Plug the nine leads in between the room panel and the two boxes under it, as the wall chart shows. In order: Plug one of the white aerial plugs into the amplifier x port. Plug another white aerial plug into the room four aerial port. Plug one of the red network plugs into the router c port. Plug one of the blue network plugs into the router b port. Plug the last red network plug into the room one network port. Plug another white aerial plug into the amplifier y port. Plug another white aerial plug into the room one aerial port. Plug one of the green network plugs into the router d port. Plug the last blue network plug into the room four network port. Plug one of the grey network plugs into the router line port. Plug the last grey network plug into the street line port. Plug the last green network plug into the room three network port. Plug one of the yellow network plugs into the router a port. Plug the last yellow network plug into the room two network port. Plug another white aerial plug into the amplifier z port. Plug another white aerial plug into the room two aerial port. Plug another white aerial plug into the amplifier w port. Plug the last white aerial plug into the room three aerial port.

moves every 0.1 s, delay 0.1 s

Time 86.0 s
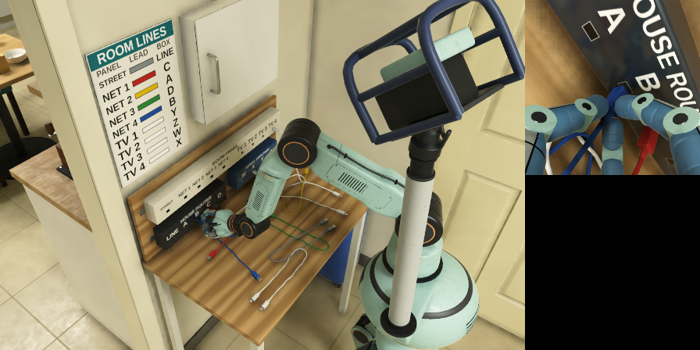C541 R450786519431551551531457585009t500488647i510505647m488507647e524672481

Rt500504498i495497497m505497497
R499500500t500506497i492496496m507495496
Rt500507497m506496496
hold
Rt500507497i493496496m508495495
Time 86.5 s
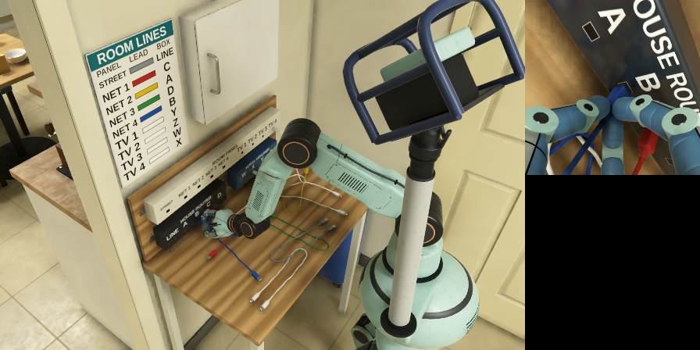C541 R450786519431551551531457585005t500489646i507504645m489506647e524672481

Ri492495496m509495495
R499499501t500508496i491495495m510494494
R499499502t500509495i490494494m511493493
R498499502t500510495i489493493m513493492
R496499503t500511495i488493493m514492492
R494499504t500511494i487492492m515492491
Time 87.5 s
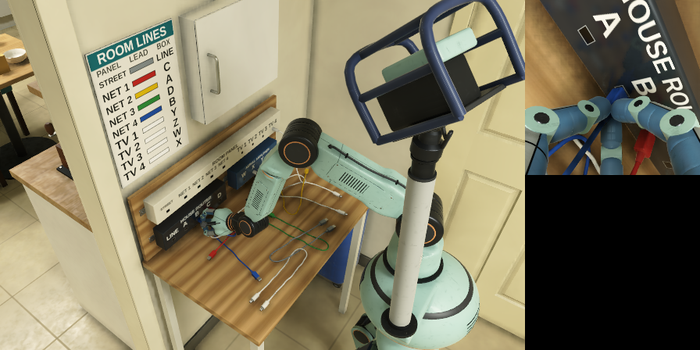C541 R449785520431551551531457585004t500490646i506504645m489506647e524672481

R494498505
R494497505
R495497504
R497499503
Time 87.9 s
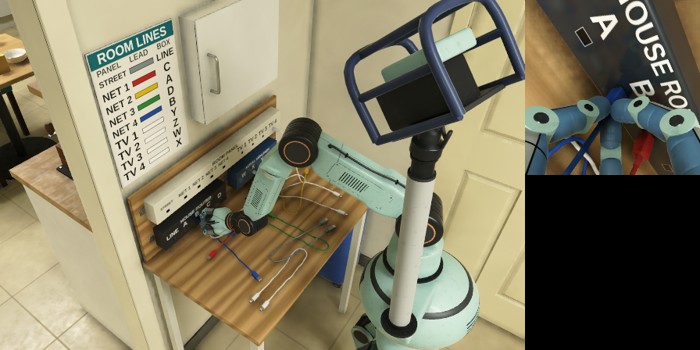C541 R448785520431552551530457585005t500489646i506504645m488505647e524672482

R499500501
R500500500
R501500500
hold
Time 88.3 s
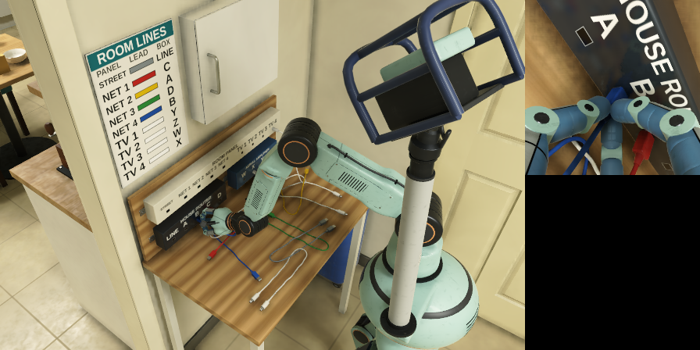C541 R449785520431551551531457585005t500489646i506504645m488506647e524672481

Ri496497498
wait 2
Rt500504498i498499499m505497497
Rt500498499i504502500m500500499
Rt500492500i511506501m494504500
Rt500490500i513507502m492505501
Rt500491501m492505501
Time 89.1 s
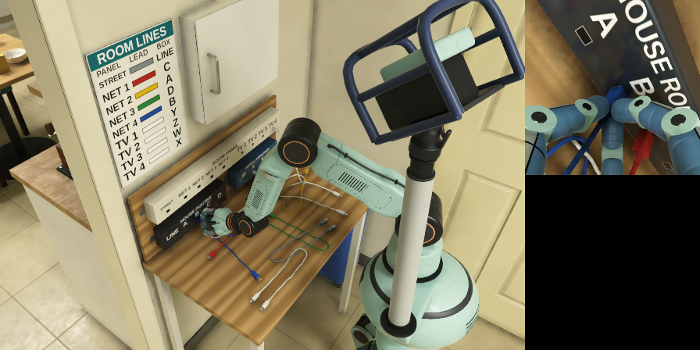C541 R449785520431551551531457585008t500487646i508505645m489506646e524672481

hold
R502498498t500499500m498501500
R504496497
R507493495
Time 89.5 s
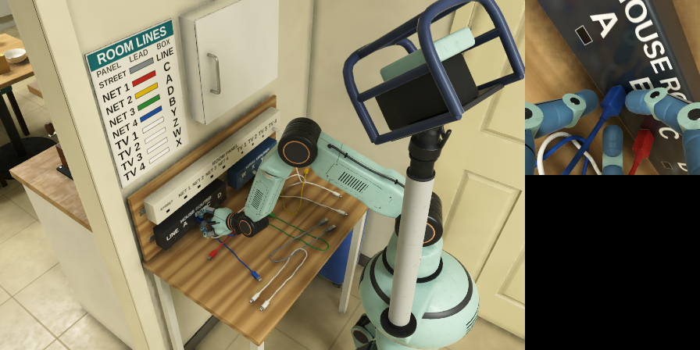C541 R449785520431551551531457585027t500478647i518510647m481511647e524672481

R509491493
R511490491
R512489491
R512489492
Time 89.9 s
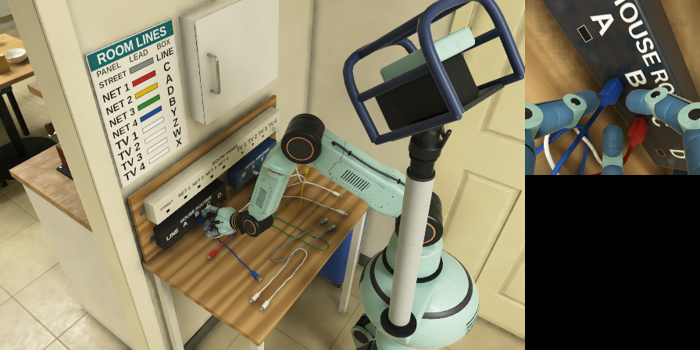C541 R453781517431551551531457585027t500479647i518511647m481511647e526667480

R509492494
R505496496
hold
hold
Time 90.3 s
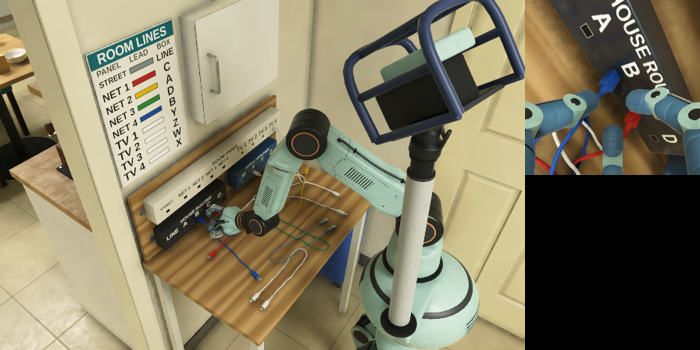C541 R457777514431550551531457585027t500479647i518511647m481511647e529663478

hold
R504497498499498500500t500505500i495497500m504497500
R508495495499495499500
R509494494499492499500t500505500m504497500
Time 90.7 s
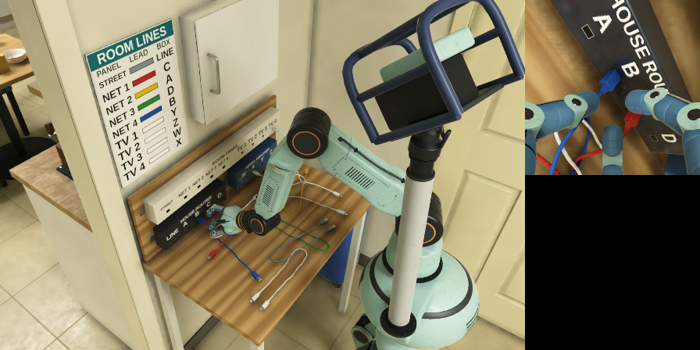C541 R458776513430551549529458586023t500481647i517510647m483510647e529662478

R509494495499488499500t500505500i495497500m505498500
R510494495499484499500t500502500i498499500m503499500
R510494495499482499500t500507497i491495495m509495496
R510495494498481498500t500502500i499499500m502499500
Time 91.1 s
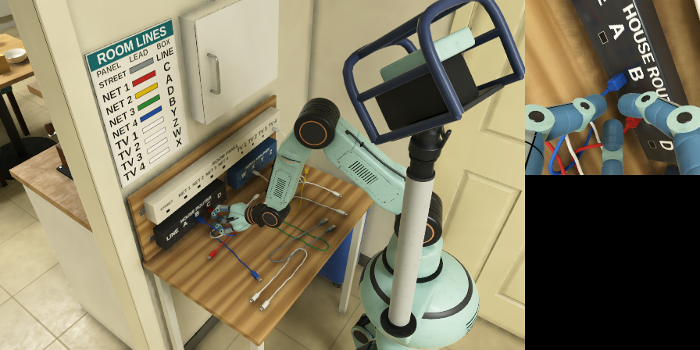C541 R462774510422553534511458590013t500486647i512507647m487508647e534658482

R509496495498481498500t500506497i492495496m507496496
R509499495499481498500t500509496i488493493m511493493
R508502496499481498500t500498501i502502501m498501501
R507503496499481498500
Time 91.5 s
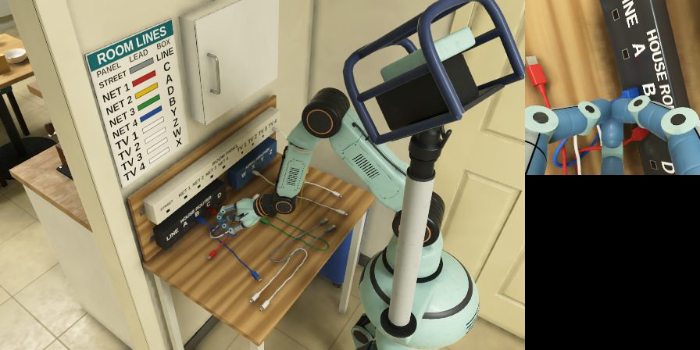C541 R466773507418556511485460590000t500492644i506503644m493503643e540654489

R506504496499481498500i505503503m496503503
R505506497499480498500
R504508498499480498500
R500509501499481498500
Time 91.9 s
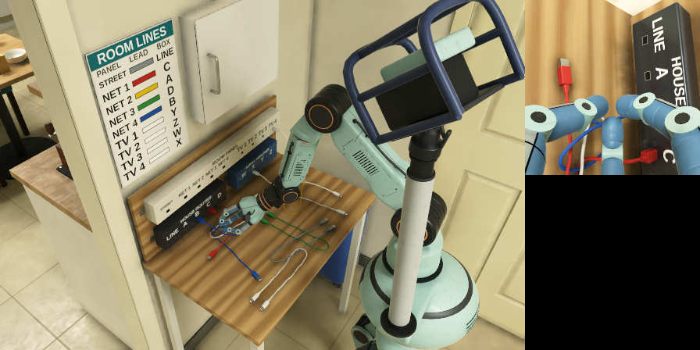C541 R468775505420558487459462583009t500487646i511506647m489506646e543656496

R497509503500481498500
R495509504500481498500
R495509505500481498500
R494510505500481498500
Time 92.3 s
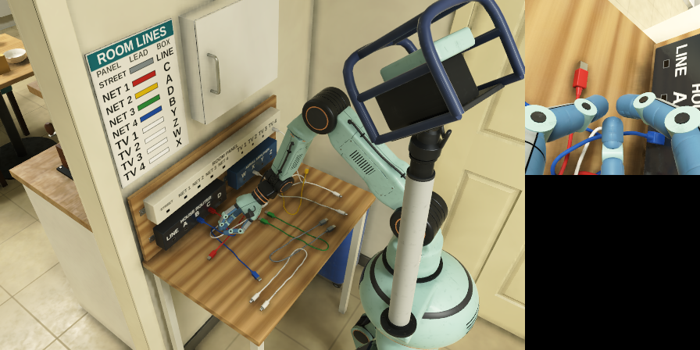C541 R467780505430560462434464565009t500487646i511506647m489506647e542664505

R494510505501481498500
R493510505501481498500
R492511505501482498500
R493511505501485498500
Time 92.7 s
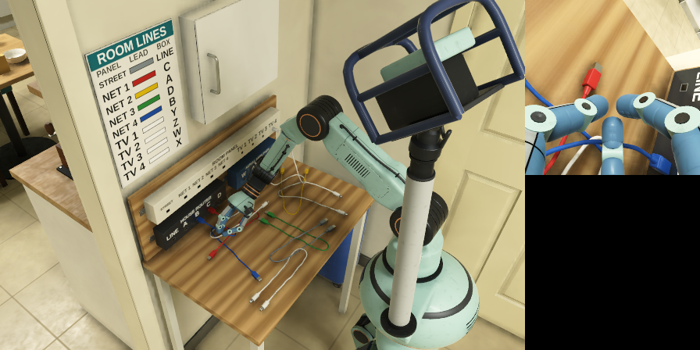C541 R465784507445563445417465544009t500487646i511506647m489506647e538674509

R494510504501487499500
R495508504500492499500
R495507503500495500500
R497504502
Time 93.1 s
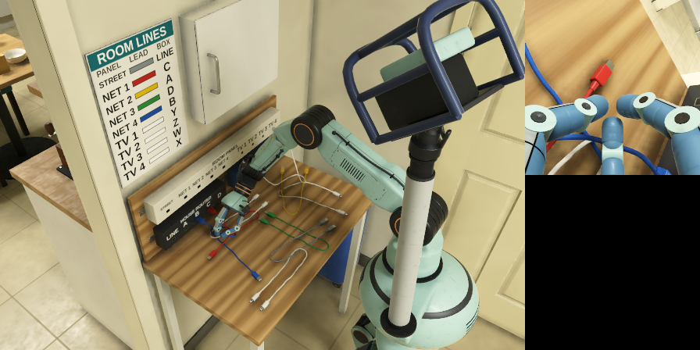C541 R463788509454564439411467532009t500487646i511506647m489506647e536680511

hold
hold
hold
R496503493t500490500i508505500m490505500
R493507486m489506500
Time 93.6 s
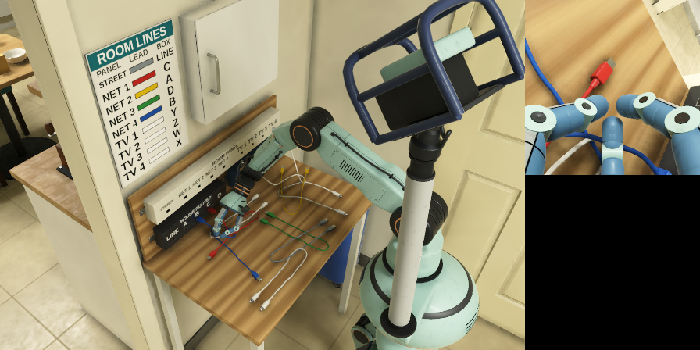C541 R462788509454564438411466531009t500487646i511506647m489506646e535682512

R492508483501499500500t500492500m488507500
R493507484m492505500
R493508483m495503500
R493509483
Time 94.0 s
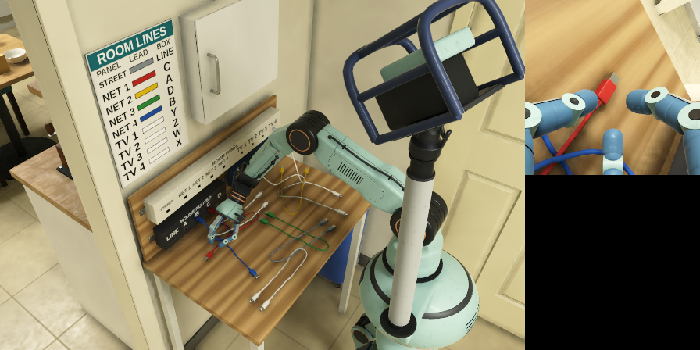C541 R459792501454564439411466530032t500478646i519511647m477514646e532684508

R494512488m500499500
R496514493m501498500
R497512497m502498500
R498508499m503497500
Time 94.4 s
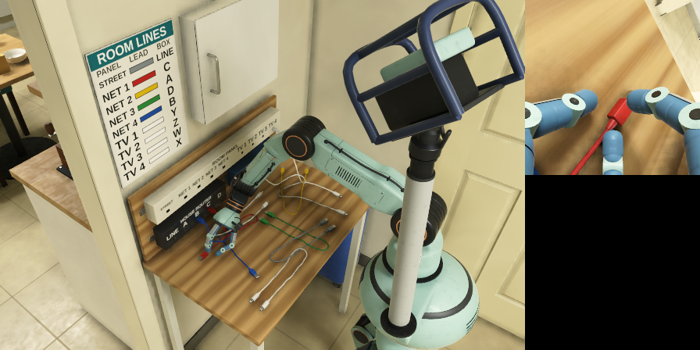C541 R457797497454564439411466530031t500478647i519511647m477514646e530686506

R499506499
R500505499m502497501
Rm500497501
hold
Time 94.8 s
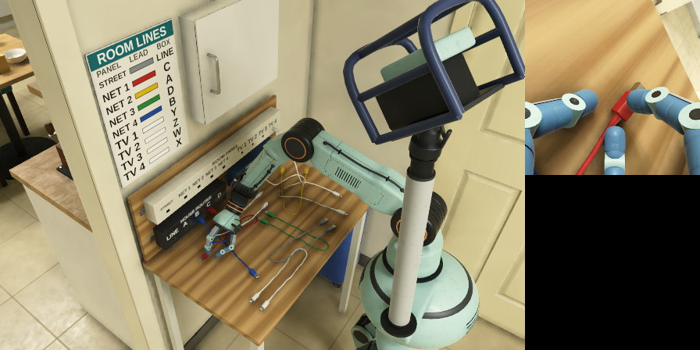C541 R457799497454564439411465530028t500478646i519511647m482513646e529688507

Rm497497501
Rm497496502
Rt500504500i495497500m497498501
hold
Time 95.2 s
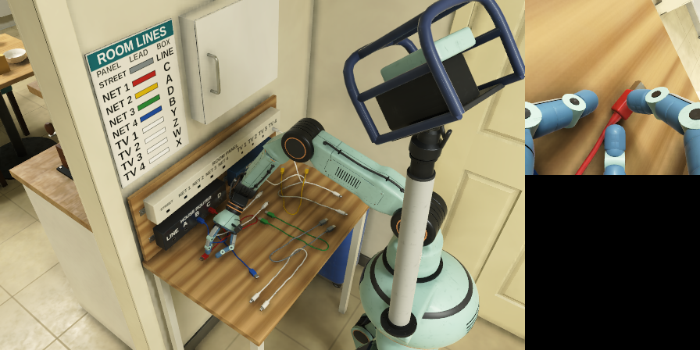C541 R457799497454564439411465530026t500479646i518511647m484512646e529688507

Rt500504500i495497500m497499500
Rt500504500i495497499
Rt500504501i495497500
Rt500504500i495497500
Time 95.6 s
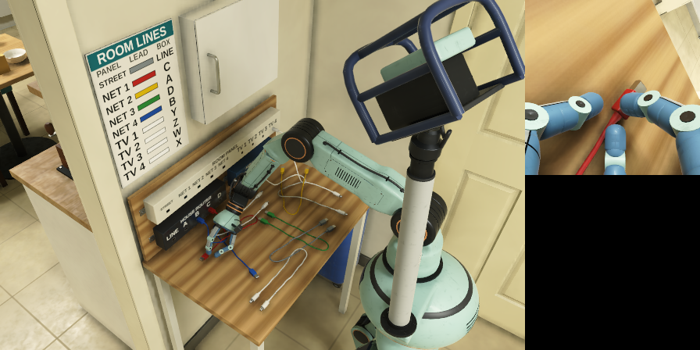C541 R457799497454564439411465530019t500483646i513507647m484512646e529688507

Rt500505500i496498500
Rt500506500i495497500
Rt500505500i495497500
Rt500505500i495497500
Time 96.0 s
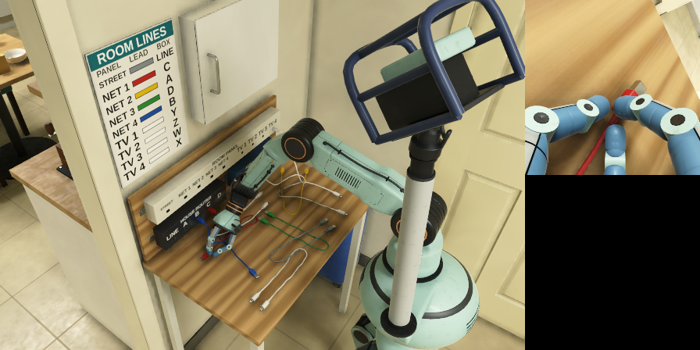C541 R457799497454564439411465530010t500490647i507504647m484512646e529688507

Rt500505500i495497500
Rt500506500i494497499
Rt500506499i494496499
Rt500506499i496497498
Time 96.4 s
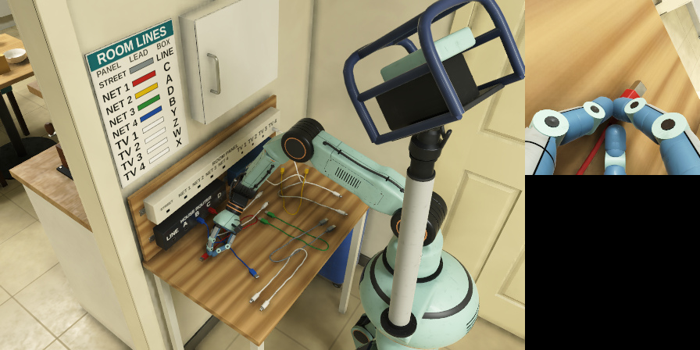C541 R457799497454564439411465530007t500493648i505504649m484512646e529688507

Rt500507496i491493494m503495499
R499500500t500509495i488491492m506494498
R500498500500500500500
R500495500
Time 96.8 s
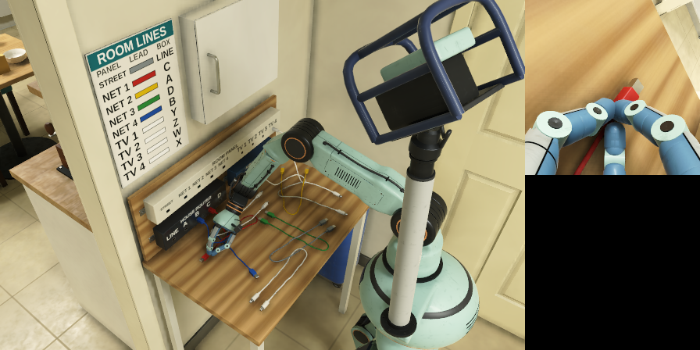C541 R457798497454565439411465530002t500495647i503506648m488509644e529688507

R500492500t500508496i489490493m502497499
R500489500t500509495i488489491m503498498
R500487500t500510495i487488491m504498498
R500491500t500511494i486488490m504498498
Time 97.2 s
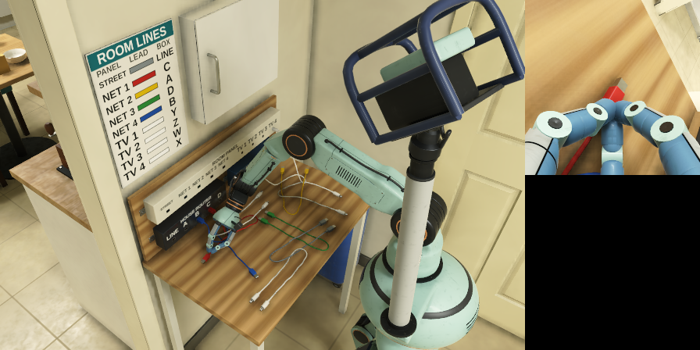C541 R457795497454564439411465530000t500495647i503506648m489506643e530686506

Rt500512494i485487489m505498498
Rt500513493i484486488m505497497
Ri483486488m506497497
hold
Ri483486488
Rt500505496i491491492m502500499
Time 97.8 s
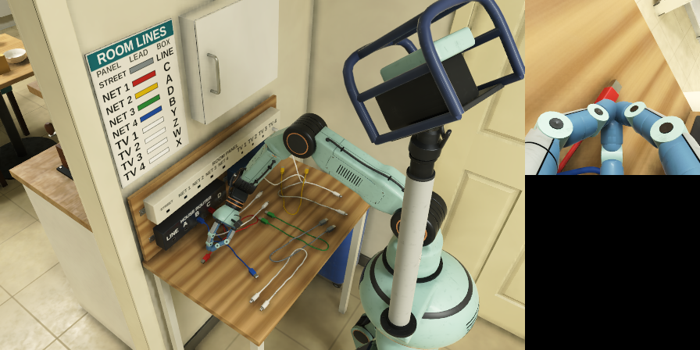C541 R457793497454564439411465530000t500496647i502506649m491505643e530684506

R500499500t500493499i505499497m496503502
Rt500484500i515505498m491506504
Rt500485500i515505499m491506504
Rm491506503
Rm494505502
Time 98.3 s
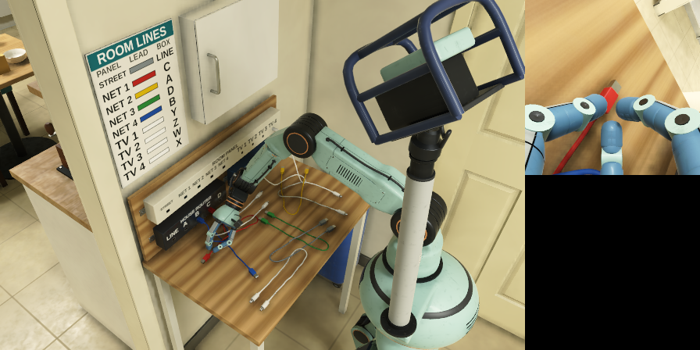C541 R457793497454564439411465530020t500481647i514509646m483509646e530684506

Ri503501500
Rt500499500
hold
Rm500502500
hold
R500499501m501501500
R501497502
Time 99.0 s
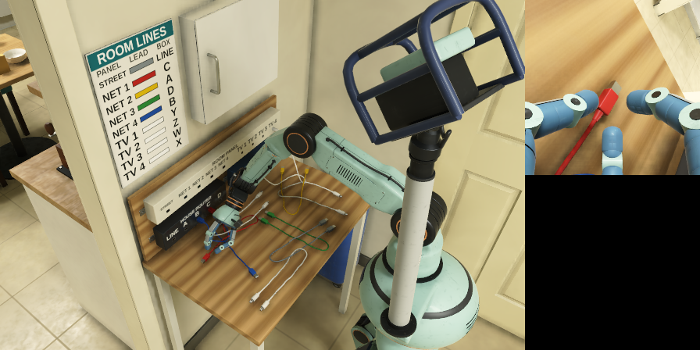C541 R457793497454564439411465530029t500479647i518511646m479512647e530684506

R502496504m501501499
R505493507m501501499
R507490510m501501499
R508488512m501500500
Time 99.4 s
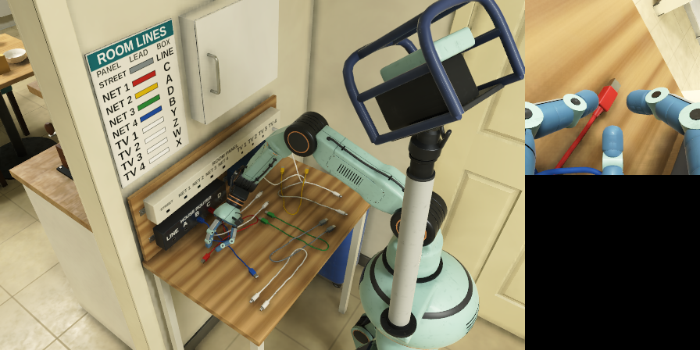C541 R458791499454564439411465530028t500479647i518511646m481511647e531682506

R509488511
R509489510
R507492508m500499500
R503495505
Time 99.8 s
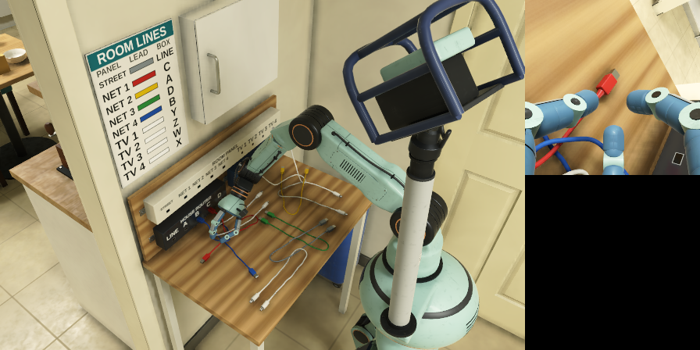C541 R461786504454564439411465530027t500479647i518511646m482512646e535678508

hold
R500500500
hold
R500499500t500505500i496497500m504497500
R500492500500501500500
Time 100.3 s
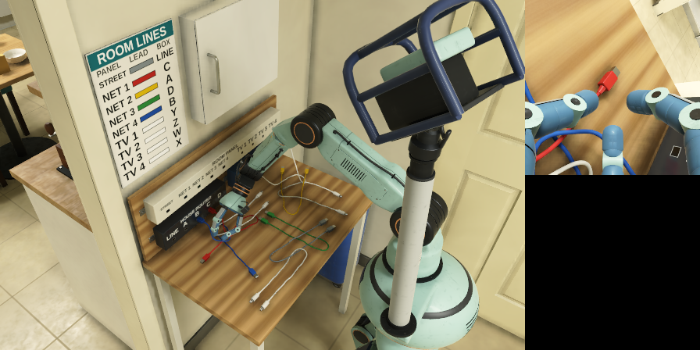C541 R462785505454564439411465530027t500479647i518511646m481511646e535677509

R500487501500503500500t500505500
R502493506500506500500t500505500i496498500m504498500
R502502509500508499500t500504500i496498500m504498500
R496511501500509499500t500504498i495497498m505497498
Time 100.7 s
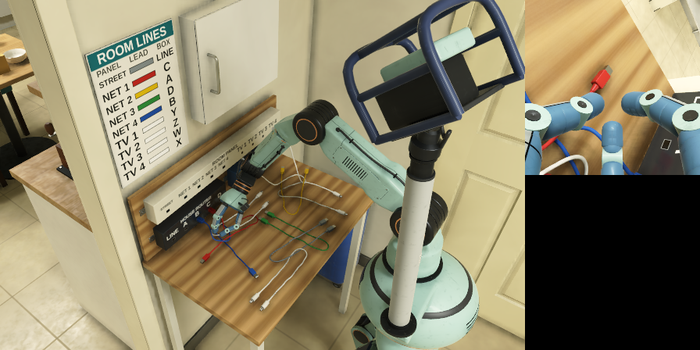C541 R463781507450565442413465536015t500485647i514508647m486508647e537674509

R490518492500508500500t500511494i486492492m514492492
R489516489500505500500t500504499i495498498m504497498
R491511491500503500500t500507497i491495495m508495495
R496505496t500505498m507496496
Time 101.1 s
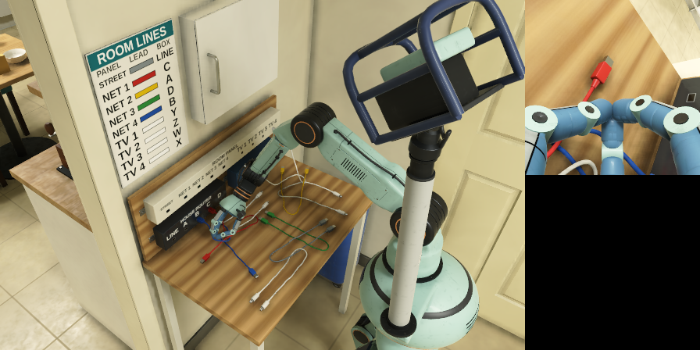C541 R459787505446565447417466544000t500492644i507504643m493504643e535676507

R499502499t500496502i504502503m496502503
hold
hold
R496503494t500492501i507504501m493505501
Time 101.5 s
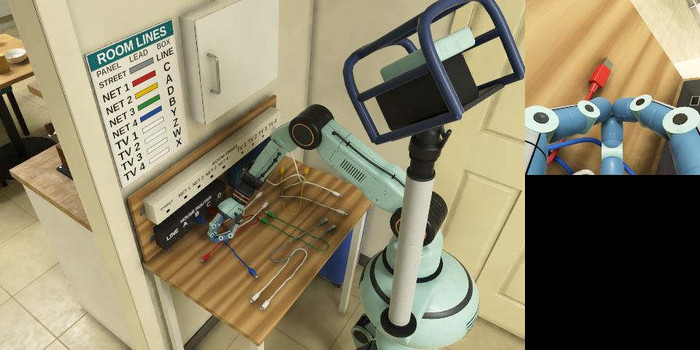C541 R458789503445565447417466545006t500489646i509505646m490505646e534677507

R492506488t500489500i510506500m490506500
R491508486
R492508486
R491508486
